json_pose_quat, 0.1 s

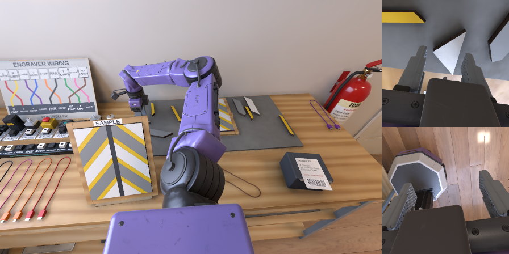R 377 -312 146, 0 0 -100, 0 -100 0, 94. L -135 719 43, 0 0 -100, -4 -100 0, 52. Base. Head 86 45. Camera 56 81 593, 5 71 -71, 100 -7 0
{"right": {"position": [0.377, -0.312, 0.146], "rotation": [0.000, 1.000, 0.000, 0.000], "gripper": 0.094}, "left": {"position": [-0.135, 0.719, 0.043], "rotation": [0.001, 1.000, -0.019, 0.000], "gripper": 0.052}, "base": [0.000, 0.000, 0.000], "head": [1.500, 0.785]}

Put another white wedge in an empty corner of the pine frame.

{"left": {"position": [-0.135, 0.719, 0.032], "rotation": [0.001, 1.000, -0.018, -0.001]}}
